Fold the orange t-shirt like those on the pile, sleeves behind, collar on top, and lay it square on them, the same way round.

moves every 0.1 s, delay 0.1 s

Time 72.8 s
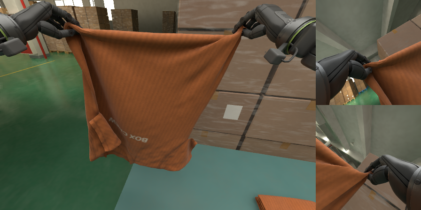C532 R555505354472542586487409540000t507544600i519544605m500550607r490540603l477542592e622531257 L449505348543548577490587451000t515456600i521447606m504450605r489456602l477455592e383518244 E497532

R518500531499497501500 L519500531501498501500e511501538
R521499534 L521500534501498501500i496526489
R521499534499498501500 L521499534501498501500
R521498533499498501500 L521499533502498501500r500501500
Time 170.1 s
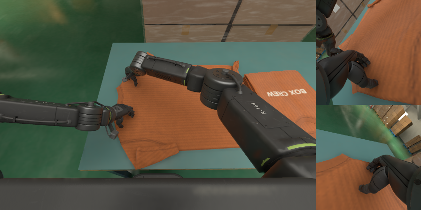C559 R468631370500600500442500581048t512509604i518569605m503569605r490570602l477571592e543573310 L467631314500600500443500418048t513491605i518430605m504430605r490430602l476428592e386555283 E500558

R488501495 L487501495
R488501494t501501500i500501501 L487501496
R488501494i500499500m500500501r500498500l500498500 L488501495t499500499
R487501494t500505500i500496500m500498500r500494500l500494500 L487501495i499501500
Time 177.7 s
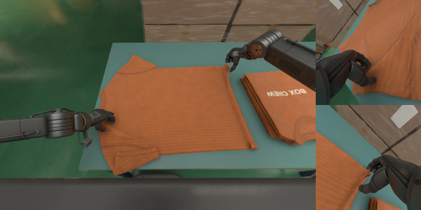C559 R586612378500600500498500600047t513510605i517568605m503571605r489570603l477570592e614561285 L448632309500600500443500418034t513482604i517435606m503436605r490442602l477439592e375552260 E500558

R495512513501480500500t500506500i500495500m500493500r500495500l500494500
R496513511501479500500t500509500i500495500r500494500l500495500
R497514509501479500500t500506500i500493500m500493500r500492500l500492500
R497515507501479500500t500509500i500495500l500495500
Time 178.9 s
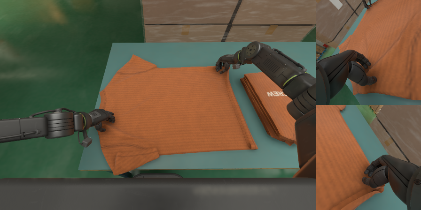C559 R584630386500600500450500586009t513531603i517551605m503552605r489553603l477554592e601571294 L448631309500600500443500418034t513483605i517435606m503437605r489442602l477440592e375552260 E500558

R526499490e509497494
R522499487 Lt500500501
R516499483
R508499480
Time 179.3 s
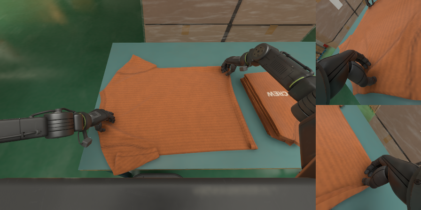C559 R592630383500600500450500586011t513527604i517551605m503552605r489553603l477554592e604571292 L448631309500600500443500418034t513483604i517436606m503437605r489443602l477441592e375552260 E500558

R505499477
R503499474 Lt500499500i500501500
R503499473 Lm500502500r500501500
R502499473 Ll500501500
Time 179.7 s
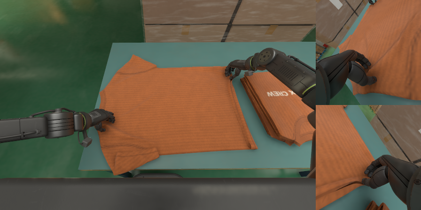C559 R594630376500600500450500586012t512527604i517551605m503551605r489553603l477554592e611570285 L448631309500600500443500418033t513482605i517436606m503438605r489443602l477441592e375552260 E500558

R502499473 Li500501500
R502500474
R502499474 Li500501500
R502500474
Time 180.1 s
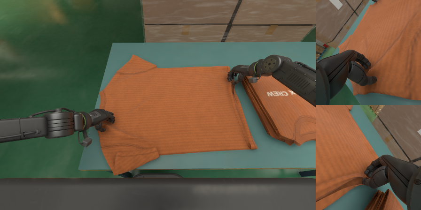C559 R595630367500600500450500586012t512527604i517551605m503552605r489553603l477554592e617568277 L448631309500600500443500418032t513482605i517436606m503438605r489443602l477442592e374552261 E500558

R501499474 Li500501500
R501500474
R501499475
R501499475 Lt500499500
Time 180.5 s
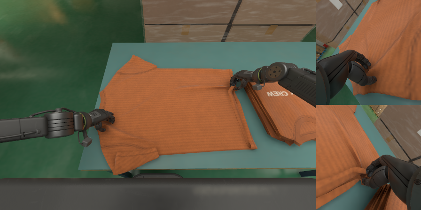C559 R595630359500600500450500586012t512527604i517552605m503552605r489553603l477554592e622566269 L448631309500600500443500418032t513482605i517437606m503439605r489443602l477442592e374552261 E500558

R501499474 Lm500501500
R501499474 Li500501500r500501500
R500500474 Ll500501500
R500500475 Lm500501500
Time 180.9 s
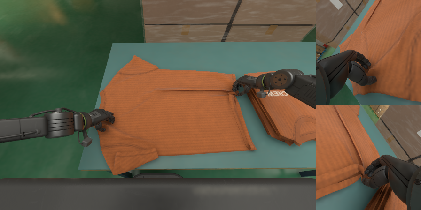C559 R596630350500600500450500586012t512527604i517552605m503552605r489553603l477554592e625563262 L448631309500600500443500418031t513482605i517437606m503439605r489444602l477442592e375552261 E500558

R500500475
R500499475 Lt500499500
R500499475
R499499474 Li500501500m500501500
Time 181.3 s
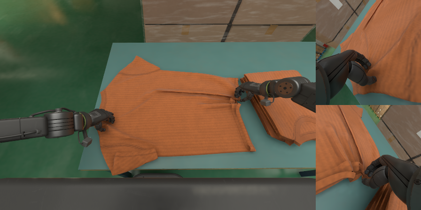C559 R596630342500600500450500586012t512527604i517552605m503552605r489553603l477554592e628559256 L448631309500600500443500418031t513482605i517437606m503439605r489444602l477443592e374552261 E500558

R499500475
R499500478 Lt500498500
R499500483 Lm500501500
R499499490 Li500501500r500501500l500501500
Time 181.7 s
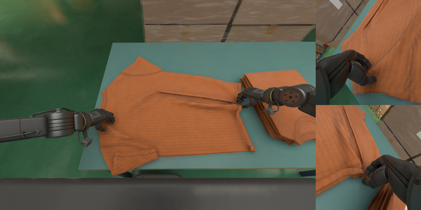C559 R596630333500600500450500586012t512527604i517552605m503552605r489553603l477554592e629555250 L448631309500600500443500418030t513482605i517438606m503440605r489444602l477443592e374552261 E500558

hold
Lm500501500
Li500501500
Lm500501500
Lr500501500l500501500
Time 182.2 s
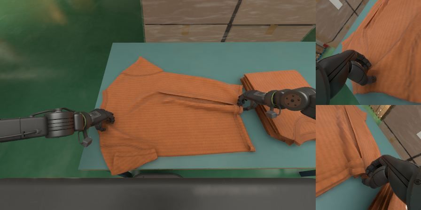C559 R596630331500600500450500586012t512527604i517552605m503552605r489553603l477554592e630554248 L448631309500600500443500418028t513481605i517439605m504441605r489445602l477444592e374552261 E500558

R500497500 Lt500498500m500501500
R501493501
R501486503t500499500i500501500m500501500 Li500501500m500501500
R501479506
R502475509500502500500t500498500i500502500m500503500r500502500l500502500 Lm500502500l500501500
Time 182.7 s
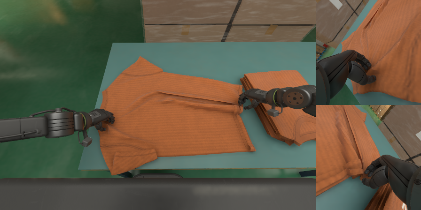C559 R596627332500600500450500586013t512526604i517552605m503552605r489553603l477554592e630553248 L448631309500600500443500418027t513480605i517440605m504441605r489446602l477444592e374552261 E500558

R502474512500505500500 Li500501500r500501500
R503476515500509500500t500497500i500503500m500503500r500503500l500504500
R503478518500511500500 Lt500498500
R504480520500513500500t500496500i500504500m500503500r500504500l500503500 Li500501500
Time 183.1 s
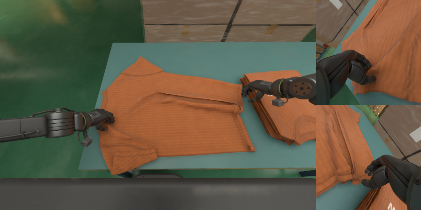C559 R597619336500600500456500590018t512524604i517555605m503555605r489555603l477557592e630552248 L448631309500600500443500418025t513480605i517440605m504442605r489447602l477445592e374552261 E500558

R504481523500513500500 Ll500501500
R504483525500513500500t500496500i500504500m500504500r500504500l500503500 Lm500501500r500501500
R504484528500513500500 Li500501500
R504487528500512500500t500497500m500503500r500502500l500503500e495505522 Lm500502500
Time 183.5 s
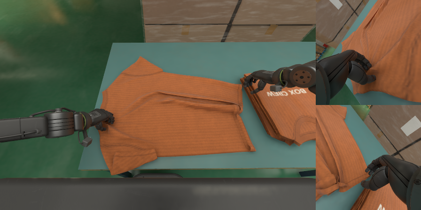C559 R599613345500600499470500595026t512520604i517559605m503559605r489559603l476560592e629554252 L448631309500600500443500418024t513478605i517441605m504443605r489448602l477446592e375552261 E500558

R503490525501510500500 Lt500498500
R503493518501507499500 Li500501500l500501500
Lr500501500
R500498503 Li500501500
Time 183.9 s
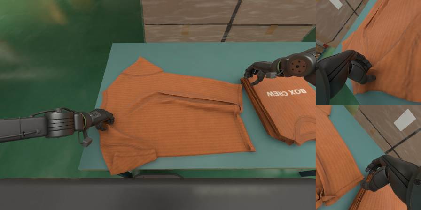C559 R600610353500600499481500598030t512518604i517560605m503561605r489561603l476563592e627556259 L448631309500600500443500418022t513477605i517442605m504444605r489448602l477447592e375552261 E500558

R499499500500501500500 Lm500501500l500501500
Li500501500r500501500
Lt500498500m500502500
hold
R499500501t501501500i500501500r500499499l500498500 L499498499i500501500l500501500
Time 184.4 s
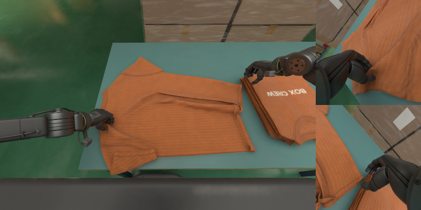C559 R600609353500600499482501598030t512518604i517560605m503561605r489561603l476563592e627556260 L448631309500600500443500418020t512477605i517443605m504445605r489450602l477448592e374552261 E500558

R498502504501502500500t501508499i500498500m500499500 L499489499i500502500r500501500
R496504508501504500500t500504500m500497500r500496500l500496500 L500479499i500501500r501500500e497498488
R495507510501506500500i500496500m500496500 L501471500501502500500t500505500i500496500m500495500r500494501l500493501e496497485
R494508511500506500500t500499500i500499500m500498500r500497500 L505471499500504500500t500503500i500498500m500497500r500493500l500493500e497498489
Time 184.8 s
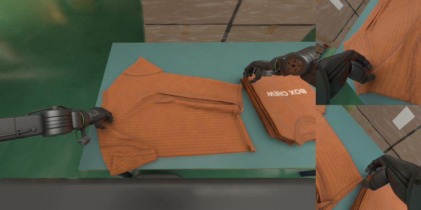C559 R600611355500600500485500599024t513523604i517558605m503559605r489558602l476560592e627557261 L448627309500600500443500418018t513475605i517444605m504446605r490450602l477448592e374552259 E500558

R495508510t501508499i500497500l501499500 L511475499500506500500t500509500i500493500m500491500r500487500l499488500
R495507509500503499500t500499500i500501500r500499500l501498500 L520480500500508500500t500503500i500499500m500498500r500495499l500495499
R496506507501502499500t500502500i500499500m500499500r500499500 L530484501500509500500t500507500i500494500m500494500r500492500l501492499
R497506506501502500500t501510497i500494499m500496499r500498500l500498500 L539487503500509500500t500501500i500499500m500499500r500498500l501498499
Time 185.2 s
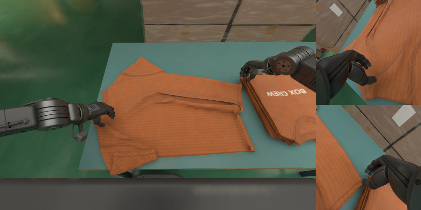C559 R598613359500600500490500600020t513525604i517557605m503558605r489556602l477557592e625559265 L453619309500600500437500422030t512482605i517439605m504439605r490439602l476438592e374551258 E500558

R498505505501502500500t500501500i500497500m500497500 L547488502500509500500t500502500i500498500m500498500r500498500l500497500
R497505504500502500500t500504499m500499500r500498500l500499500 L553489502501509500500t500499500i500502500m500501500r500502500l500501500e528496560
R497504503500502500500t499494502i500502501m500501501r500499500l500499500 L557490502501509500500e536496563
R498504503t500497501i500501500r500499500l500498500 L559492502500509499500t500497500i500501500r500503500l500503500e544496562
